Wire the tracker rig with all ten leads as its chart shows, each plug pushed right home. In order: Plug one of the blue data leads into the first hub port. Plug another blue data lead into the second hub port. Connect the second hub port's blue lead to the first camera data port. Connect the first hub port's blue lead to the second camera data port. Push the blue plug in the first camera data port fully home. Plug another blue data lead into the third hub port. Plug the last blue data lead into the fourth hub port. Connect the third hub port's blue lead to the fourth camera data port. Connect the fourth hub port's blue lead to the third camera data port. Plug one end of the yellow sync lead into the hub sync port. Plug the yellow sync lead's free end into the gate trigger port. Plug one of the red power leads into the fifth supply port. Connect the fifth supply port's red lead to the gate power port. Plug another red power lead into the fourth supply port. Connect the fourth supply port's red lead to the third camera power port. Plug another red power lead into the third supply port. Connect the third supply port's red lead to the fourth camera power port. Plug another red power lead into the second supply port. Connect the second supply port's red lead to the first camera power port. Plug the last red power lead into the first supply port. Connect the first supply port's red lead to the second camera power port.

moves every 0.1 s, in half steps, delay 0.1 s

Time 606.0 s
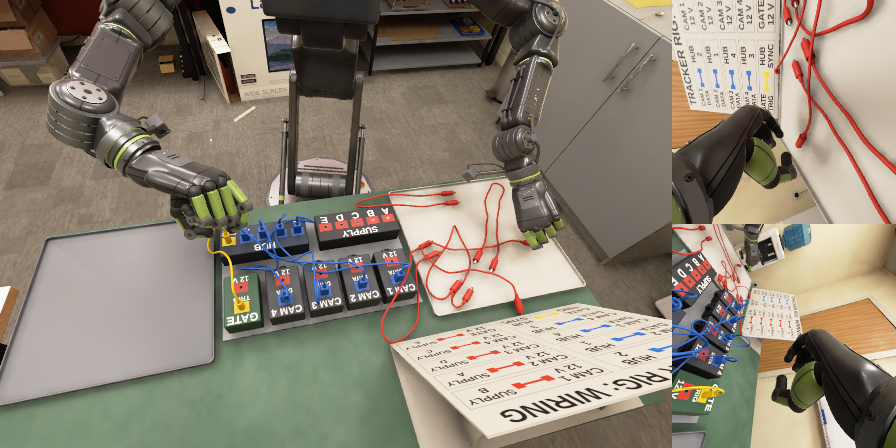C555 R465593309527578443595470505011t517529606i517566608m506544574r490540566l479539560e415564406 L621644346568571484522500597013t517473606i517433608m506456575r490460566l478461559e617576444

L498522504498502485500
L498518504497500492500
L499514503
L498508501
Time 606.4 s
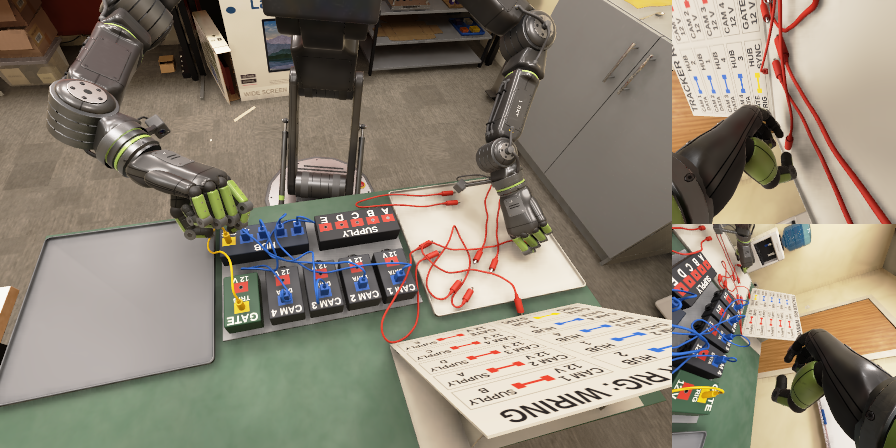C555 R465593309527578443595470505011t517529606i517566608m506544574r490540566l479539560e415564406 L621650346574564482523500597013t517473606i517433608m506456575r490460566l478461559e614581443

L498504501
hold
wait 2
L498498501
L498500501
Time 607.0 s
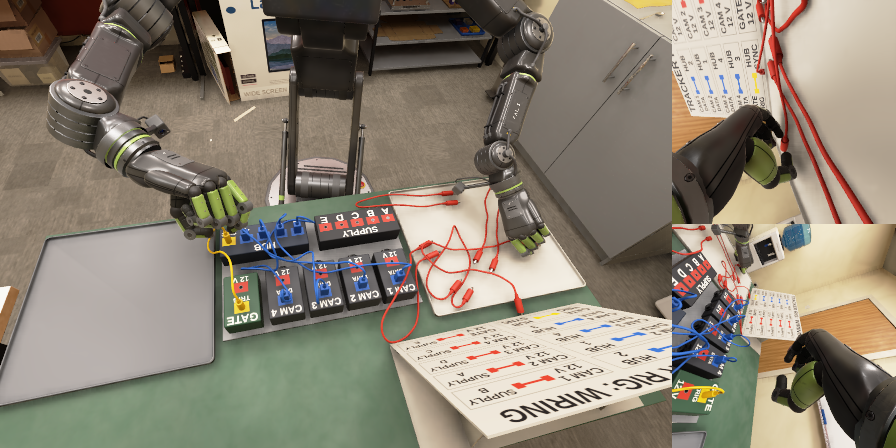C555 R465593309527578443595470505011t517529606i517566608m506544574r490540566l479539560e415564406 L621651346574564482523500597013t517473606i517433608m506457575r490460566l478461559e613582442

L498500501
hold
L498498504
hold
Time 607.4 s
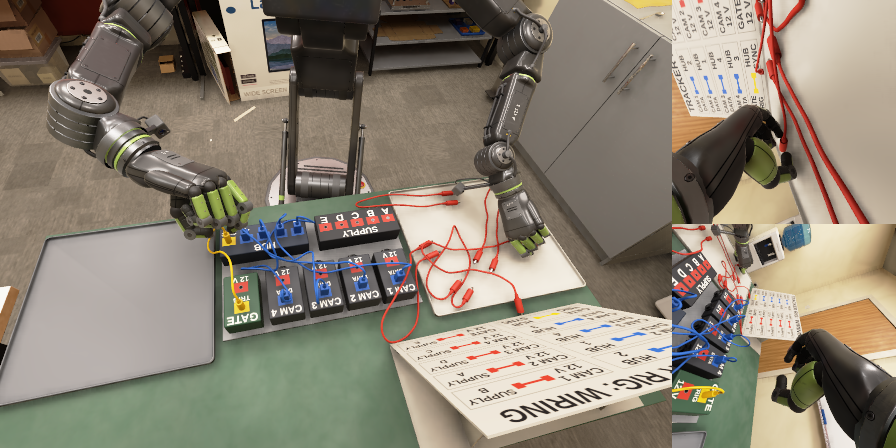C555 R465593309527578443595470505011t517529606i517566608m506544574r490540566l479539560e415564406 L621651346574564482523500597013t517473606i517433608m506456574r490460566l478461559e613583442

hold
L498498501
L498502501
hold
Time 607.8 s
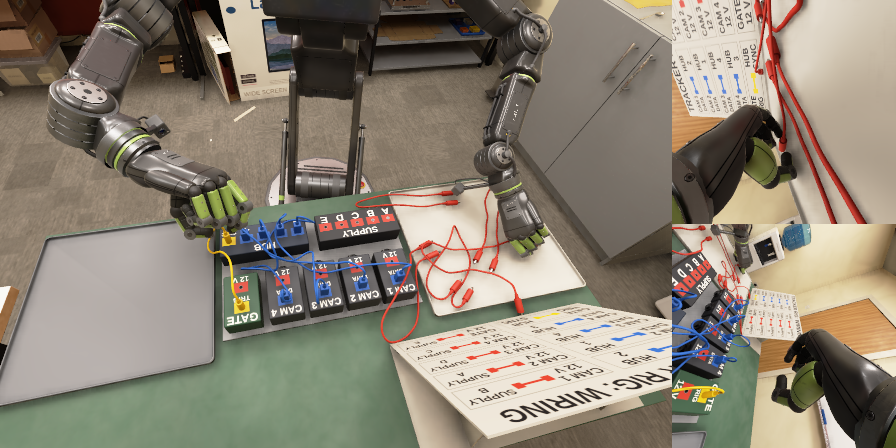C555 R465593309527578443595470505011t517529606i517566608m506544574r490540566l479539560e415564406 L621652346574564482523500597013t517473606i517433608m506456575r490460566l478461559e613583442

hold
L498502501
L498504501
Lt501500501
hold
